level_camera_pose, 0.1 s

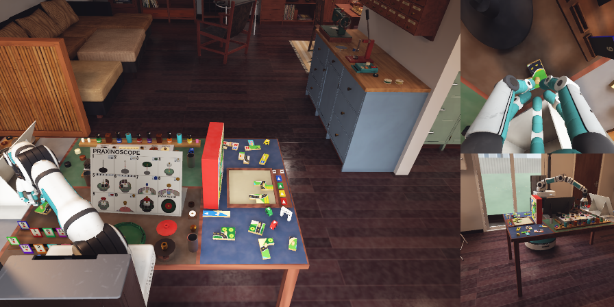R -852 1035 992, 0 100 0, -100 0 3, 23, tips 0 -20 147, 19 -6 147, 12 15 146, -11 15 146, -18 -6 146. Base. Camera 1880, 1 60 80, 100 -2 0
R287759498500600500400500503023t500500500i500500500m500500500r500500500l500500500 B500500500

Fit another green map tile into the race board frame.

R287760498500600500400500503022
